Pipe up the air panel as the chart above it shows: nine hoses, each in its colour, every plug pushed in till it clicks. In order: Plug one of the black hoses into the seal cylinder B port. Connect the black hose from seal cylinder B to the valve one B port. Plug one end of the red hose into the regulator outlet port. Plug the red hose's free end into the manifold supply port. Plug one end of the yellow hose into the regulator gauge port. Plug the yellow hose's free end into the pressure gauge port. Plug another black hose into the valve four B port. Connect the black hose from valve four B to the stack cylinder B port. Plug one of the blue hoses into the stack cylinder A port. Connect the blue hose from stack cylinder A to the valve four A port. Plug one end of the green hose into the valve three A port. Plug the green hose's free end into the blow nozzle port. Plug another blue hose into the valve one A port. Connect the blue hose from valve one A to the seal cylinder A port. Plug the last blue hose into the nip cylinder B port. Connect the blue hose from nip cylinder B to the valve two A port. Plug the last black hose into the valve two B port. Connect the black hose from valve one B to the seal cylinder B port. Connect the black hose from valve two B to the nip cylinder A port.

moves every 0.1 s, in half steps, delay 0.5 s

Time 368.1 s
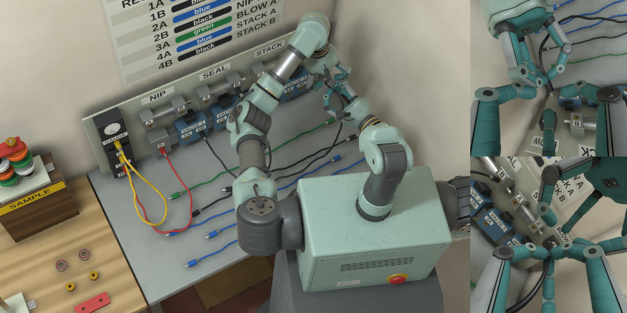C560 R567874529443504582573458553006t500490632i510506632m490506633e620897417 L562864529528595512433529432041t500529632i524485632m475486633e506840474

R472622553498518514500 L431580397519480510500e458590360
R465612560502518516500 L427574399516474522500e462566375
R464596566504516515500t500512491i483490486m517490486 L425568403513470530500e467552383
R470574567503512510500i484491487m516490487 L422566406508466531500e472542390
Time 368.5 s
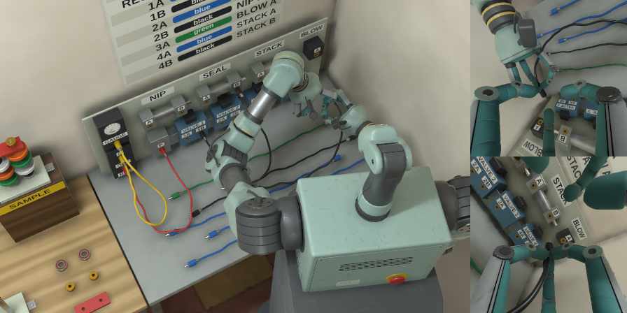C560 R567890532442510581568450554005t500490632i510505633m490506633e628896419 L555876516545586524440549437041t500529632i525486633m475486633e492865457

R473548563 L420562410503464530500e475532399
R476526554 L417558418493462523500e474522410
R481514542500502500500 L416552428486462515500e472512424
R487506527 L413548436479460506500
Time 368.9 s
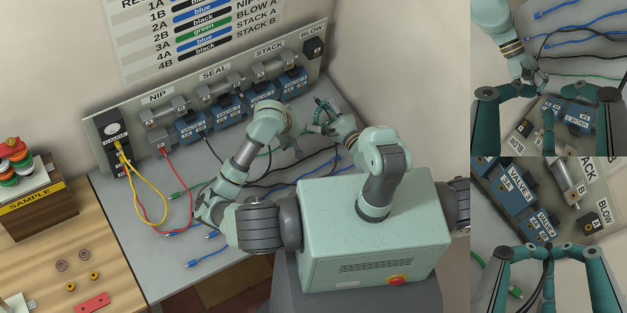C560 R563910540449508586575455549005t500490632i510505633m490506633e627894428 L544889500541582539445557438041t500529632i525486633m475486633e485882433

L412546444474458501500
L412546446470458499500
L411546448470458497500
L411544448470458497500
